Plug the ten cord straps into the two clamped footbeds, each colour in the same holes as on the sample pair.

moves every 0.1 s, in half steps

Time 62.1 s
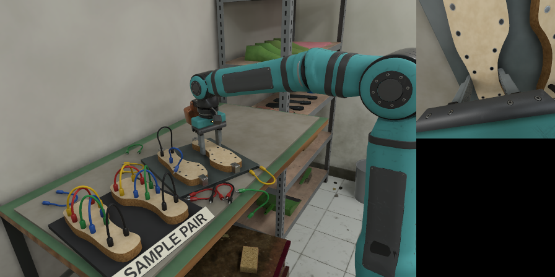C523 R497617490500600500416500446055

hold
hold
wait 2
R501498501
R503498506
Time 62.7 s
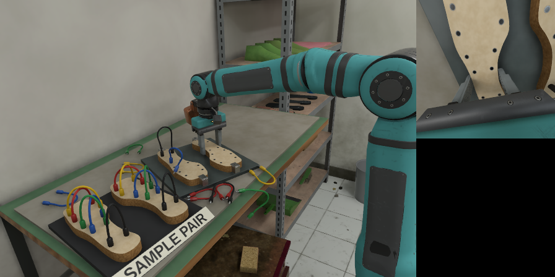C523 R497617490500600500416500446055

R503496511
R506496520
R508496532
R512496539
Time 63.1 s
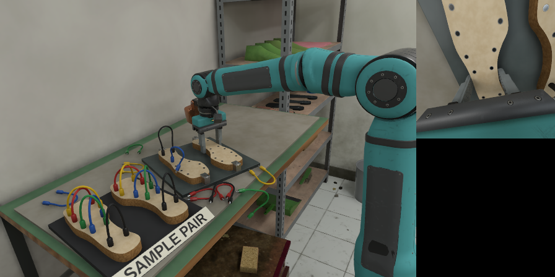C523 R498617494500600499416499446055

R515496548
R518496556503504500500
R523496563503506500500
R527496564503510500500
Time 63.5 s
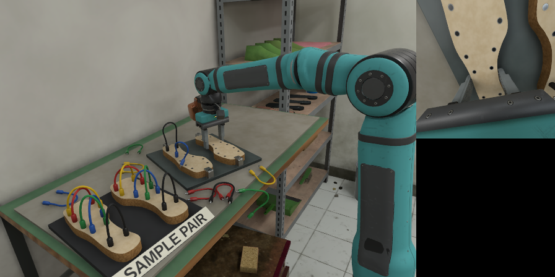C523 R500617503500600499415499447055

R534496566503516500500
R542496566503520500500
R550496567503526500500
R555496567503528500500
